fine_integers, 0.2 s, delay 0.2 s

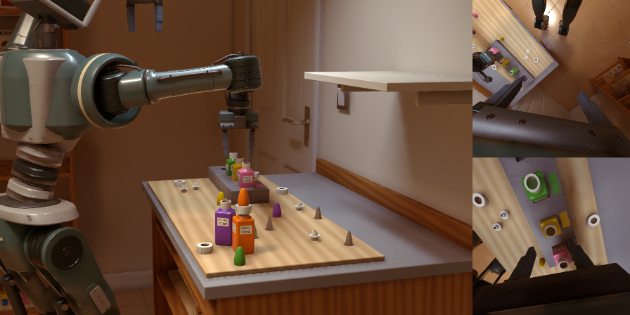R 475 -262 999, 1 0 -100, 72 -70 1, 62. L 412 60 1359, 0 0 -100, 0 100 0, 110. Base. Camera -931 -1433 1320, 75 63 -18, 64 -77 0
47532,-26197,99910,28934,12210,184,6212,41189,6008,135905,-7,-31412,17,11000,0,0,0

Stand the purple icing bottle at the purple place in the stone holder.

41792,-30440,100028,30459,7870,169,6212,41183,5979,135914,-6,-31417,8,11000,-27,7,-1
